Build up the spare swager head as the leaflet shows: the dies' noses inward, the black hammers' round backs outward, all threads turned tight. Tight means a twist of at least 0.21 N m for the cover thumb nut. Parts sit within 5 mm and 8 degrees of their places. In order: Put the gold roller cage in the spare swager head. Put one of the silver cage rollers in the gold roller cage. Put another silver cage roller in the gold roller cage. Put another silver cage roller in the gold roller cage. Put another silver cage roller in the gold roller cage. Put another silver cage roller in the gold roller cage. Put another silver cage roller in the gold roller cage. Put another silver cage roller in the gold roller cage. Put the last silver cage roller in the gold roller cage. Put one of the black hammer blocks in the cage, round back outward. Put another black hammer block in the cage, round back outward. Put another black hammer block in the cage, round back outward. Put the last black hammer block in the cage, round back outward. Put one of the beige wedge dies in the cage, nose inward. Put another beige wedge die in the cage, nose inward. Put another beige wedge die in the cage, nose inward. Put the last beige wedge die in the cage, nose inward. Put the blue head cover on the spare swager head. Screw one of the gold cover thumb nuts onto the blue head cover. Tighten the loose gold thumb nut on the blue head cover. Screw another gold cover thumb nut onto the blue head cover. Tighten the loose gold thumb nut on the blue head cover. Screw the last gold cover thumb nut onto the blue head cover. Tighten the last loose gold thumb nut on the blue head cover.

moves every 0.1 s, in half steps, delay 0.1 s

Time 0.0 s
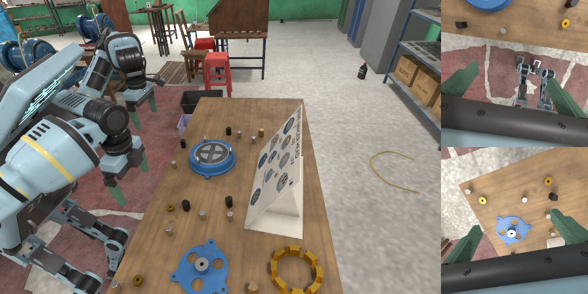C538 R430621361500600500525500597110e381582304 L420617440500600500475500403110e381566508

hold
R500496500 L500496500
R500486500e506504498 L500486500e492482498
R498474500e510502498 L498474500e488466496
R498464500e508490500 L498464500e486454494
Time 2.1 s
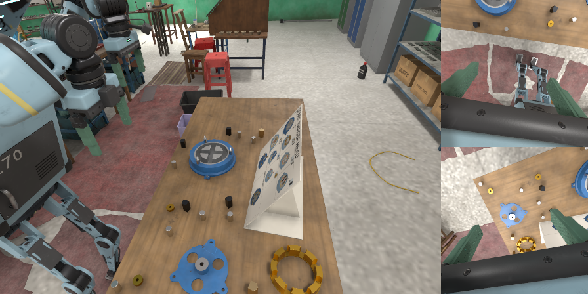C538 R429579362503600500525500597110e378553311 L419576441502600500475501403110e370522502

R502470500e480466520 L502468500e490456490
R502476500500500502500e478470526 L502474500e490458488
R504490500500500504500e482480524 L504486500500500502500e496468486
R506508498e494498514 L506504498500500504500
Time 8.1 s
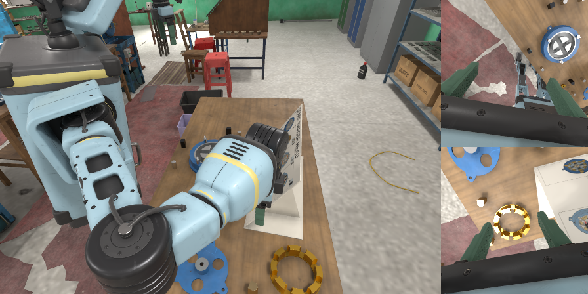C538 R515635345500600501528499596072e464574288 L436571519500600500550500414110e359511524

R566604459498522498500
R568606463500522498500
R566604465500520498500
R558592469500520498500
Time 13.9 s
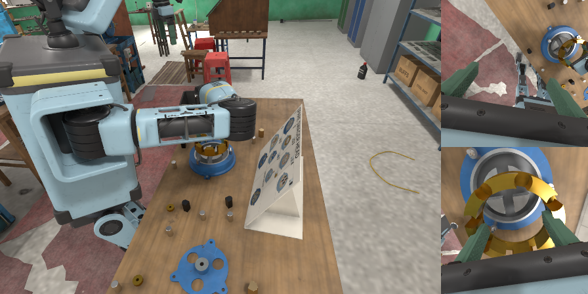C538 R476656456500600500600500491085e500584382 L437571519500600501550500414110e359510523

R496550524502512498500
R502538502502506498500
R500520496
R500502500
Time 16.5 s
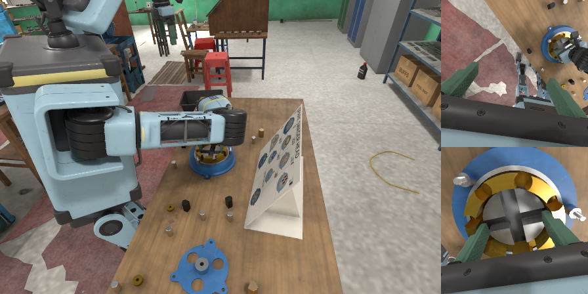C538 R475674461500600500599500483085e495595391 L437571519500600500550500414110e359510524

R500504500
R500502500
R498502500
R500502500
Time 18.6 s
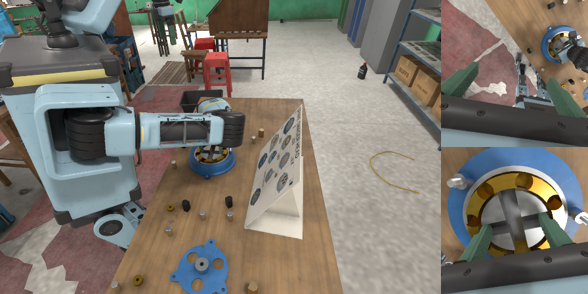C538 R475677461500600500599500483074e494597392 L436571519500600500550500414110e359510524

R500482500
R498456498
R478438492
R446432484500500500464
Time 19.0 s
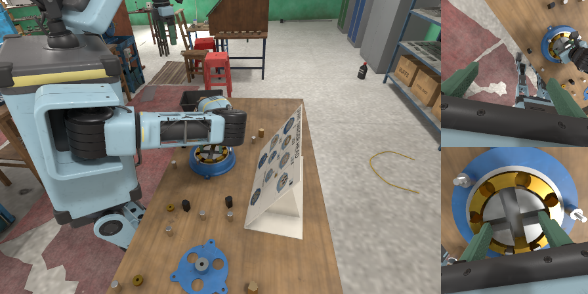C538 R475673461500600500599500483074e495595391 L437571519500600500550500414110e359510524

R412452475
R388478469
R372498465e482510532
R372504465e476516542
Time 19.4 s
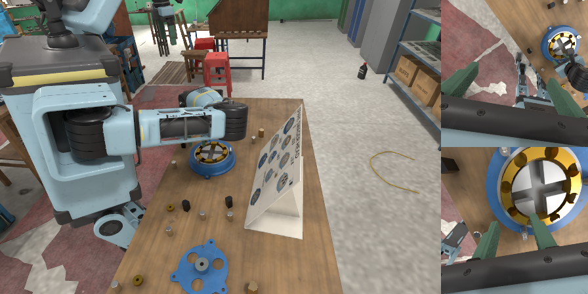C538 R457663456500600500599500483041e495591392 L437571519500600500550500414110e359510524

R396520471e472526538
R426538479
R460544488
R484540496500500502500
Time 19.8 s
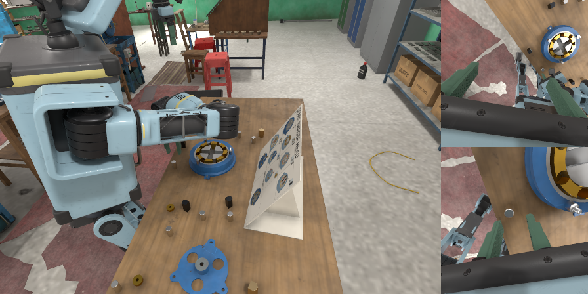C538 R434667450500600500599500483038e490597400 L436571519500600500550500414110e359510524

R500524500
R502508500
hold
hold
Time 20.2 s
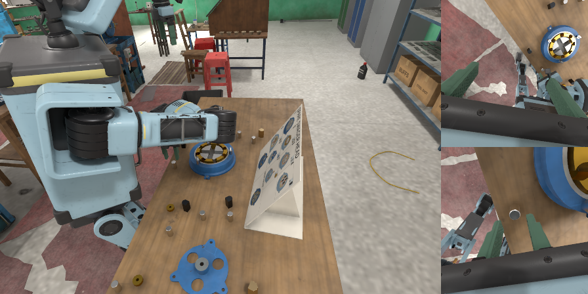C538 R432673450500600500599500483038e488600400 L437571519500600500550500414110e359510524

R502522504
R502542506
R500536504
R500518502
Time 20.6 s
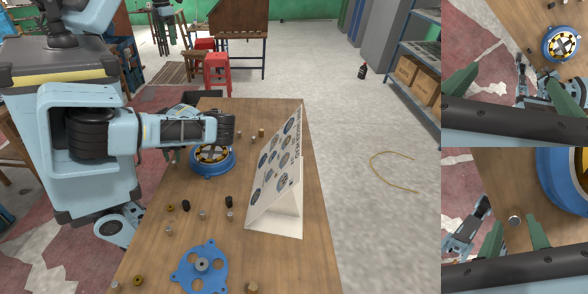C538 R433678450499600500599500483038e487603400 L437571519500600500550500414110e359510524

R502506500500500498500
R500502500
hold
R500500500500500500462
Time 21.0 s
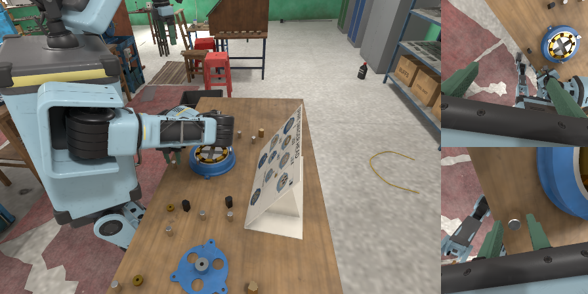C538 R433680451500600500599500483038e486604400 L436571519500600500550500414110e359510524

hold
hold
hold
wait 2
R500482500
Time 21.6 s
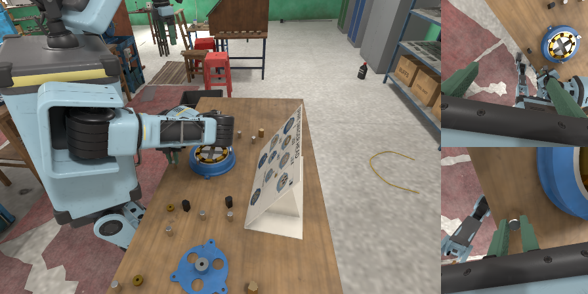C538 R433680451500600500599500483019e486604400 L436571519500600500550500414110e359510524

R500460500
R500430500
R504410502
R524412516
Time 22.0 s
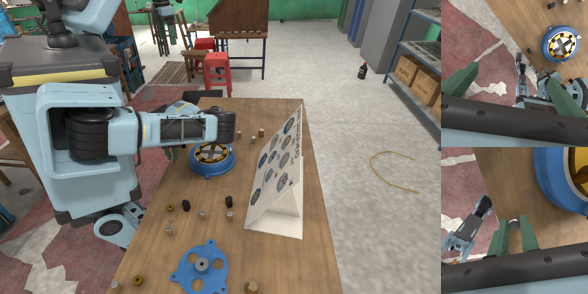C538 R433671451500600500599500483019e488600401 L436571519500600500550500414110e359510524

R546428530
R568458545e516460494
R582484555e510474496
R589500559e504488498
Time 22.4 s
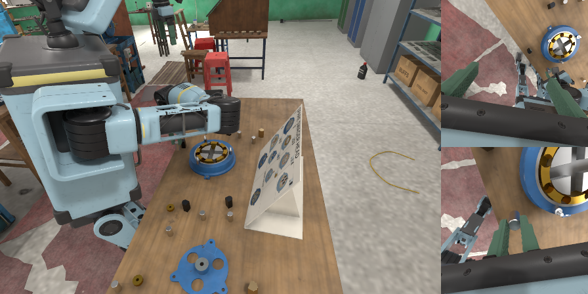C538 R442656457500600500599500483019e492590400 L436571519500600500550500414110e359510524

R587510559
R564530543
R538544526
R516538512
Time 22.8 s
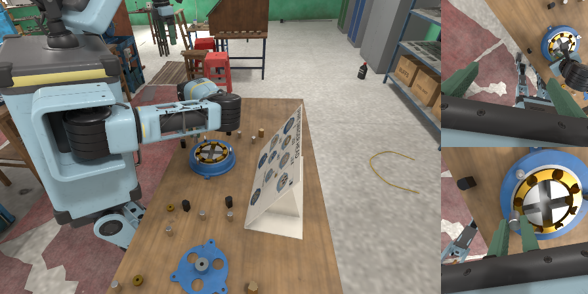C538 R459659468500600500599500483019e492589400 L436571519500600500550500414110e359510524

R504522504
R498510500
hold
hold
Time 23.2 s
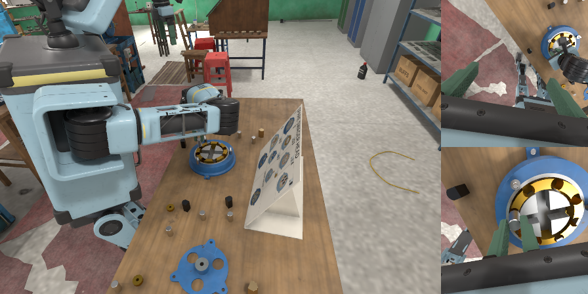C538 R462665470500600500599500483019e490592401 L436571519500600500550500414110e359510524

hold
R500502500
R500506500502500500500
R500508500
R500510500502500498500
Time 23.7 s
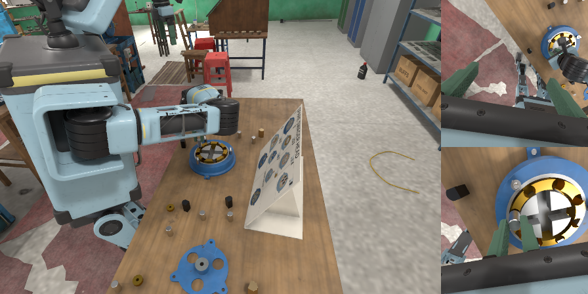C538 R461666470500600501599500483019e490593401 L436571519500600500550500414110e359510524

R500510500
R498512500
R500512500
R500510500
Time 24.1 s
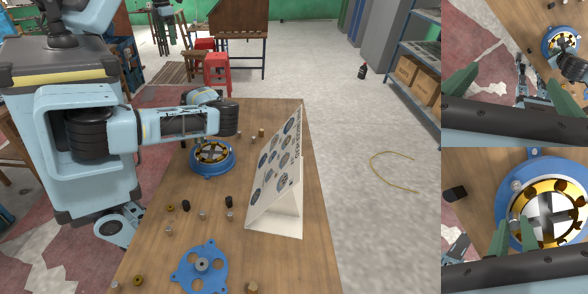C538 R461668470501600501599499483019e490594401 L436571519500600500550500414110e359510524

R500510500
R500510500
R500510500
R500510500
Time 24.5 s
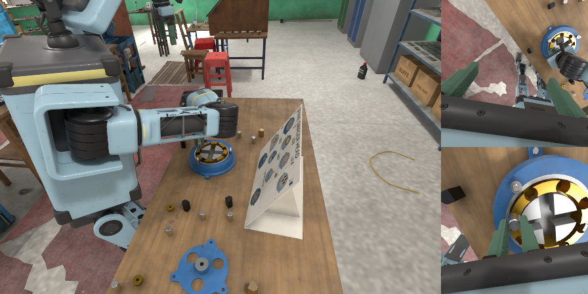C538 R462670470501600501599499483019e490595401 L436571519500600500550500414110e359510524

R500512500
R500512500
R500510500
R500506500
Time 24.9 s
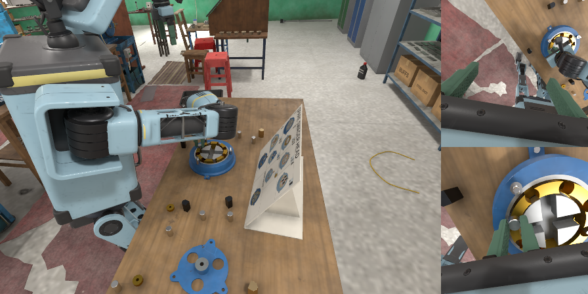C538 R462673470501600501599499483019e489597401 L436571519500600500550500414110e359510524

R500504500500500500510
R500502500500500500509
hold
hold
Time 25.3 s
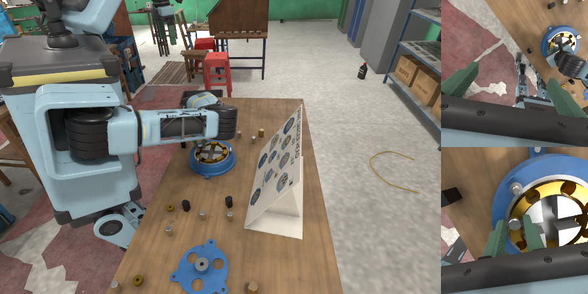C538 R462674470501600501599499483028e489597401 L436571519500600500550500414110e359510524

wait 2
R500476498
R504454490
R518450456
R529462418500500502510
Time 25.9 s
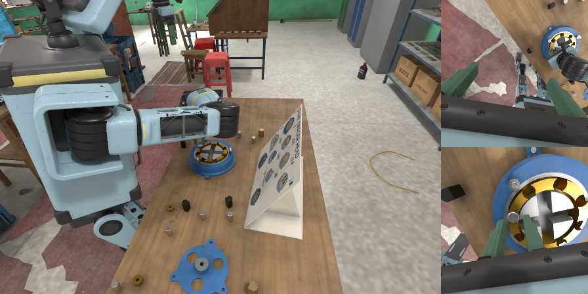C538 R462667468501600502599499483028e490595400 L436571519500600500550500414110e359510524

R539478396
R541494388498500500500
R539502388e531484392
R539502388e523480388
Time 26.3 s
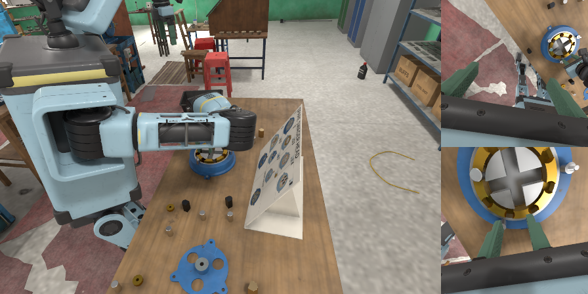C538 R470663445501600501599499483038e500590380 L437571518500600500550500414110e359510524

R541500388
R541500388
R539502386
R539502388
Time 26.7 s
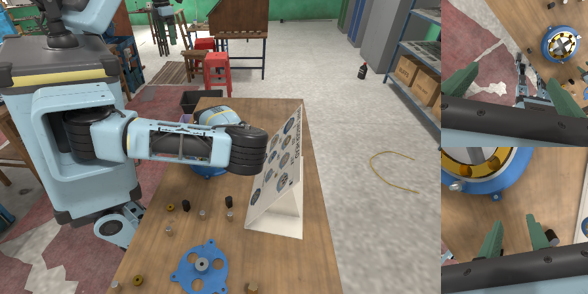C538 R478663421501600501599499483038e503587355 L436571519500600500550500414110e359510524

R539500388498500502500e475478382
R541500390e465476384
R541502388498500500500e455480386
R537508392e447486396
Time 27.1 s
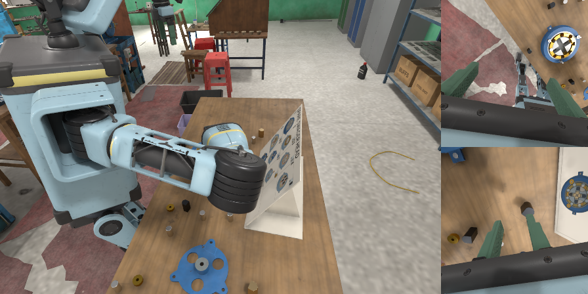C538 R487663396500600501599500483038e497582328 L436571519500600500550500414110e359511524

R531526412e455496424
R523540438
R512546466
R506536492
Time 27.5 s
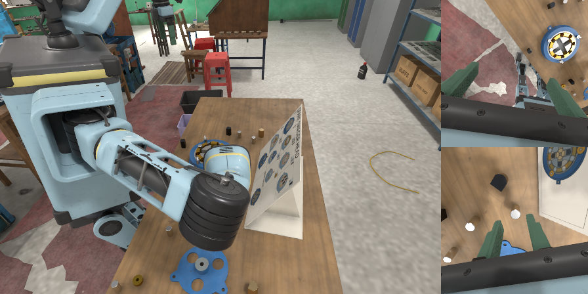C538 R492670379500600500599500483038e488581311 L436571518500600500550500414110e359511524

R500520500
R500506500
hold
hold
R496520502
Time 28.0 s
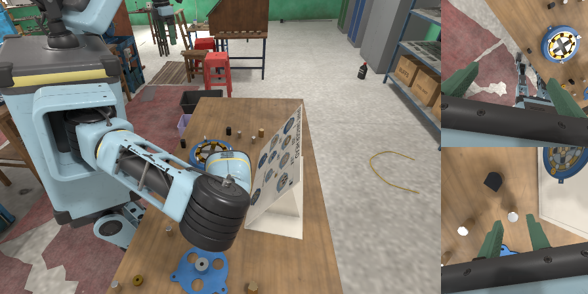C538 R493674378500600500599500483038e488583311 L436571519500600500550500414110e359511524

R496538504
R498532502
R500518500
R500506500500500500500
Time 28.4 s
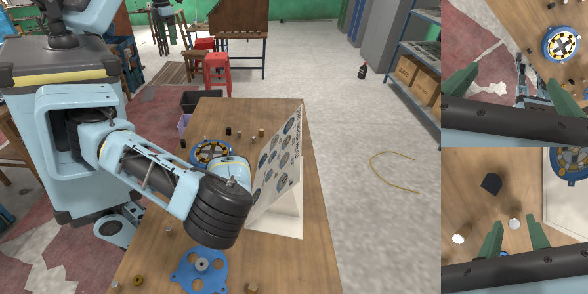C538 R492679379500600500599500483038e489585313 L437571519500600500550500414110e359511524

hold
R500500502
R500500502500500500462
R500500500
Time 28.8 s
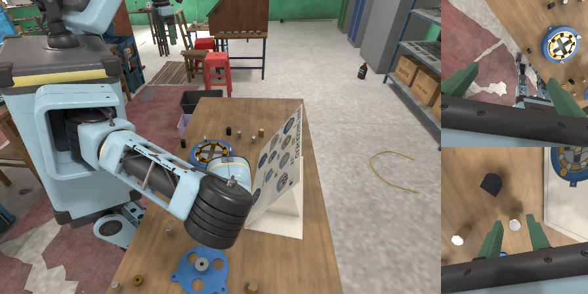C538 R492680379500600500599500483037e489586313 L436571519500600500550500414110e359510524

hold
hold
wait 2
R500482500
R500460500
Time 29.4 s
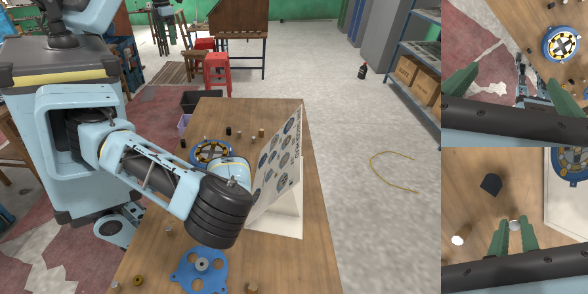C538 R492680379500600500599500483019e489586313 L436571519500600500550500414110e359511524

R500430500
R500410504e490464480
R498410530
R495428558
